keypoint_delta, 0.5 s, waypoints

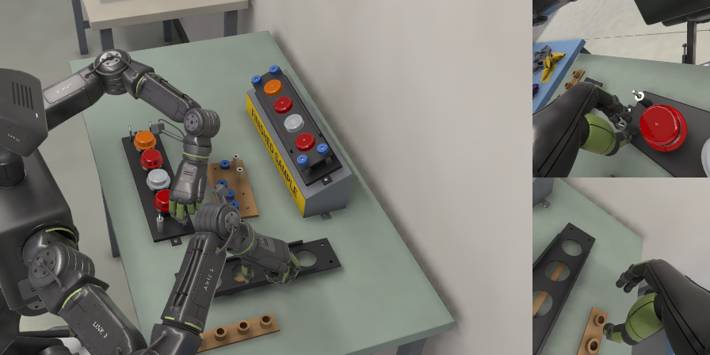R 56 1126 872, -1 100 -1, 98 1 19, 57, tips 15 10 124, 24 83 125, 6 83 125, -10 40 66, -21 39 60. L -138 1209 1114, 0 100 -1, 25 1 97, 6, tips 15 -35 124, 25 -57 125, 6 -56 125, -10 -43 56, -22 -42 50. Base. Camera 1261, 3 70 72, 100 -5 0

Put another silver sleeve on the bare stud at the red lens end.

R500500500495500499504500501t500500500m500500500r500500500l501500500 L500503499499500497501500505t500501500i500499500m500499500r500500500l500500501 B500500500
